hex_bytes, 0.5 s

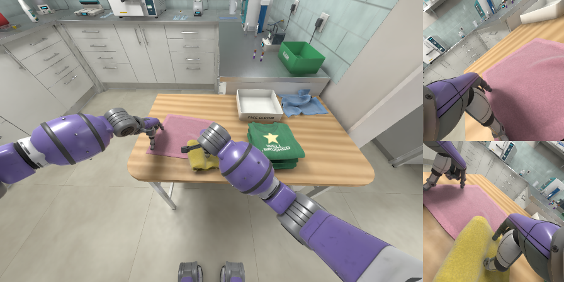R -22 484 339, 0 100 1, -13 -1 99, 28, tips 14 17 124, 15 76 126, 6 43 75, -10 40 66. L -246 496 416, 0 100 2, -15 2 -99, 73, tips 14 15 121, 15 -102 125, 6 -43 74, -10 -40 66. Base. Head 0 52. Camera 1310, 0 78 62, 100 0 0

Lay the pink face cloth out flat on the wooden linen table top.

7F87FF807800800800B3F8008008008008008008008008008008008007C27F97FB8008008004AF80E7F97FE805860811800800800800800800800800800800800
